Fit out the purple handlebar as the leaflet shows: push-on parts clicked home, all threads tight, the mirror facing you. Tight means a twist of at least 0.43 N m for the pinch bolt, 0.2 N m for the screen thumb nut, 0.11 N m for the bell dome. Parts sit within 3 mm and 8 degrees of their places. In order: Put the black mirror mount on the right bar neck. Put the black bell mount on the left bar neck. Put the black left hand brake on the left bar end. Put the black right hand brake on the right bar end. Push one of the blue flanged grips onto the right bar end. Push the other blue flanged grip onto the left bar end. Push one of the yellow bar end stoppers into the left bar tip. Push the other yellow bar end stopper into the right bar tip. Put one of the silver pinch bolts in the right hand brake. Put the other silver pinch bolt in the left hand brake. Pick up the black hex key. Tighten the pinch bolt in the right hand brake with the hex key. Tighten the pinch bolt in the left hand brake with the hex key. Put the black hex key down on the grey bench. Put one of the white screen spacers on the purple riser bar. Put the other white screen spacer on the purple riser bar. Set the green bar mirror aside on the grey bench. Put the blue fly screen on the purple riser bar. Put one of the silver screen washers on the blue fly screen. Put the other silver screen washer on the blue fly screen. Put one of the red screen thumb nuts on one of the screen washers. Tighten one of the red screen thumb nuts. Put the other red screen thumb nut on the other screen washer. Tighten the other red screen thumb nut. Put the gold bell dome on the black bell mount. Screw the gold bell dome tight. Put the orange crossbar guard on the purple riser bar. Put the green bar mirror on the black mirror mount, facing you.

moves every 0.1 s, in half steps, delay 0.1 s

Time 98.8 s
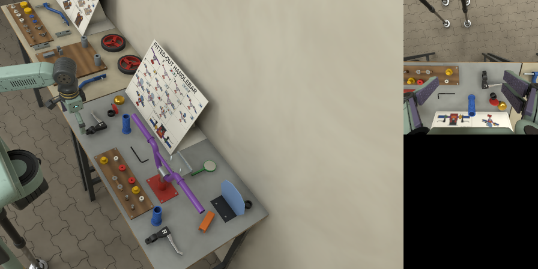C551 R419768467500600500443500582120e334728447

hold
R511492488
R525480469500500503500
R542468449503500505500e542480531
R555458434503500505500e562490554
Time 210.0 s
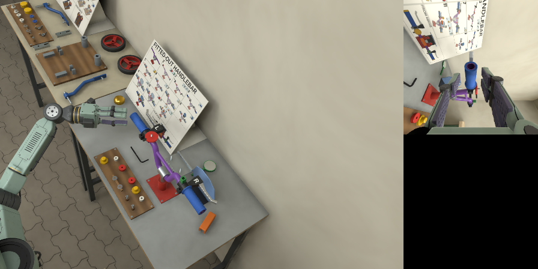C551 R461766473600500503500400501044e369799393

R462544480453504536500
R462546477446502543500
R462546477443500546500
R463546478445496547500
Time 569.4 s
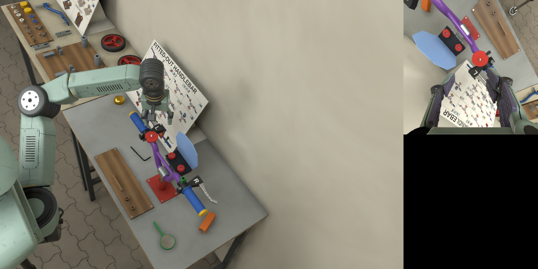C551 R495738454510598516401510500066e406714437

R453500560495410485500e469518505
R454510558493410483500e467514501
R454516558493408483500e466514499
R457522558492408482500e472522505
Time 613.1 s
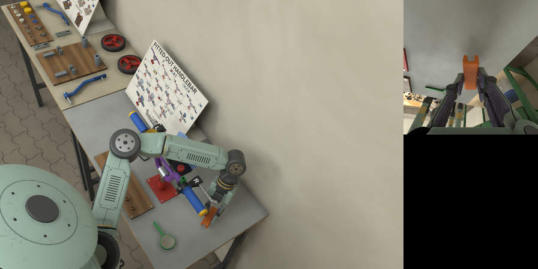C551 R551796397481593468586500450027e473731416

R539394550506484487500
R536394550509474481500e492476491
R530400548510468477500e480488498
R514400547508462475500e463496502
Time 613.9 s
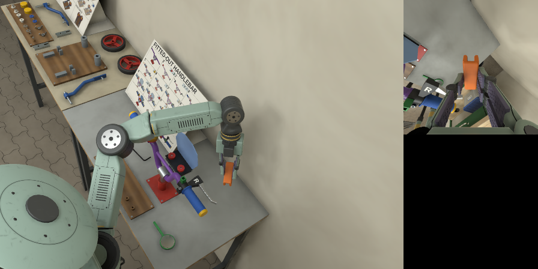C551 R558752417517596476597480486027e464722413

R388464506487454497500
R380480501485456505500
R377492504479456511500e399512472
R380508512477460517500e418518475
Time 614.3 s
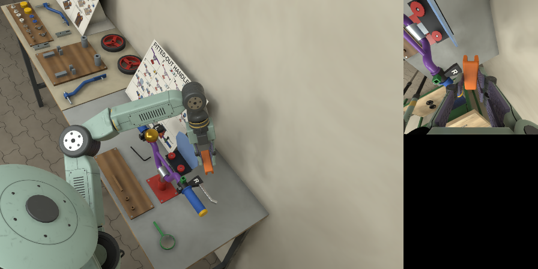C551 R535743419529593477595476521027e438722409

R384524526479462521500e429514475
R401546540480466523500
R425564549484472521500
R454566540490482515500
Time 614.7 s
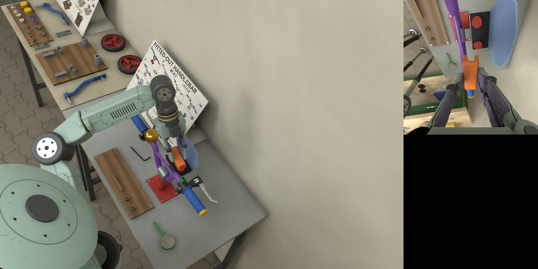C551 R512747424525592471586492550027e422725403

R476554521
R492534506
R497520503
hold
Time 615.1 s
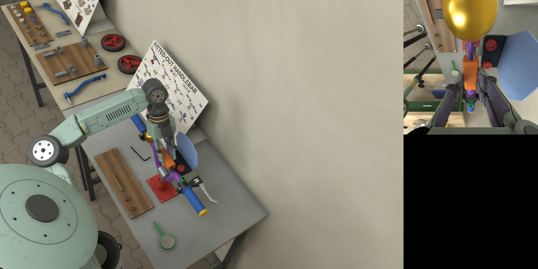C551 R505758429522593469582500557027e419730403

R499502502
hold
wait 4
R499504502
R496506505
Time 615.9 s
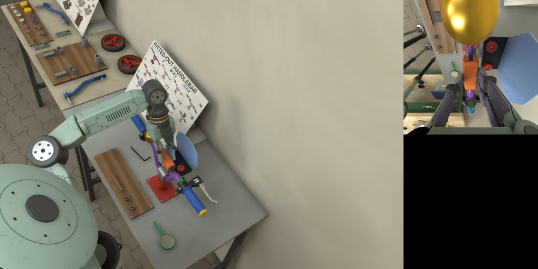C551 R505759430521593469582500557027e419730403

R497510503
R499514502
R500514500
R500510500
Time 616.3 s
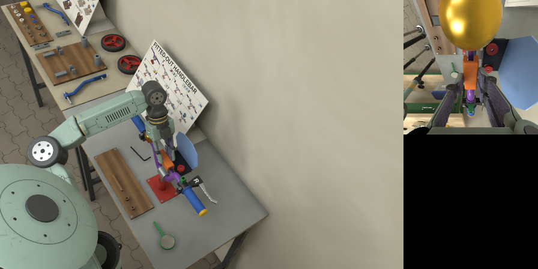C551 R505761430521593469582500557027e418731403

R500506500
hold
hold
hold
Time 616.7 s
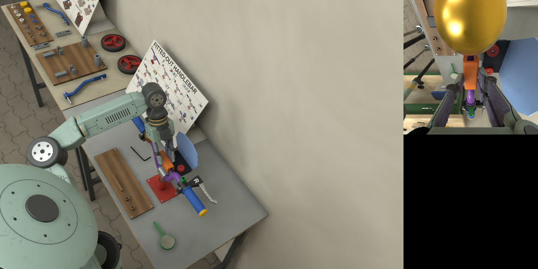C551 R505763430522593469582500557027e418732404

R500510500
R500520500
R501526498
R501526496502500501500
R502530494
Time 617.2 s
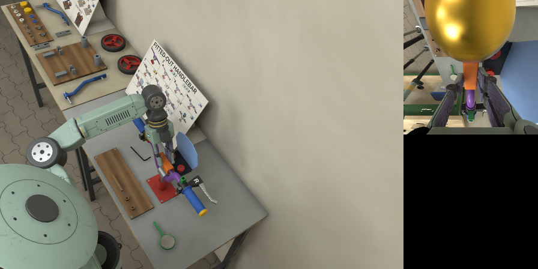C551 R505765430522593469582500557027e417733404

R504534495
R502534494
hold
R504534493499500504500
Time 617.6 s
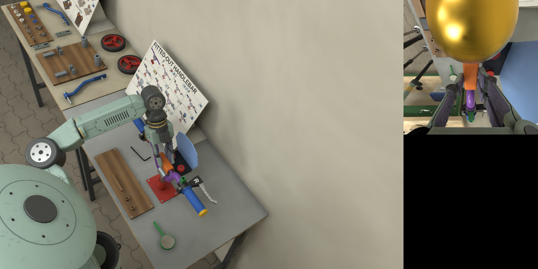C551 R504766430523593470582499557027e417733404

hold
hold
R503514497497500503500
R500498500
R500494500
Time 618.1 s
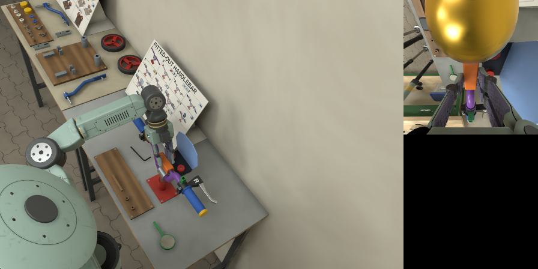C551 R504766430522593470582499557027e417733403

hold
hold
R500494500497500500511
hold
hold
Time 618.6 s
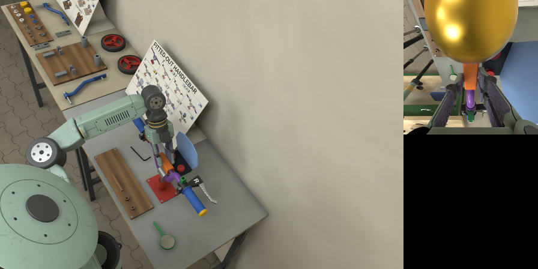C551 R504765430522592469582499557029e417733403

R500500500
hold
hold
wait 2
R495478506503506500534
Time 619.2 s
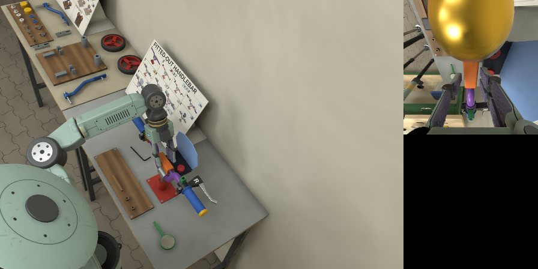C551 R504765431522592468582500557039e417733404

R489458506507516495500
R488456484513536488500
R490470457520556483500
R499486443524568481500e480518493
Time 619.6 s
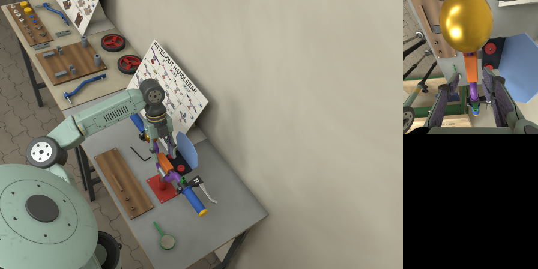C551 R503758430522593470589494545053e417731403

R507498447524568481500e482506490
R507504468513544488500e488502492
R503502487504518495500e497498497
hold
